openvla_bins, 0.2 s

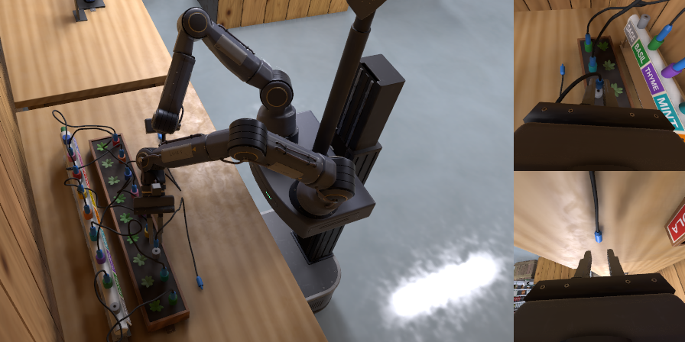R -341 -154 1737, -26 0 97, -96 12 -26, 29. L -283 191 1380, 5 100 1, -98 5 -20, 13. Base. Camera 1326, 13 -63 -76

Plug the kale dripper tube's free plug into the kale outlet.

127 130 131 128 128 128 67 127 130 130 128 128 128 1 128 128 128
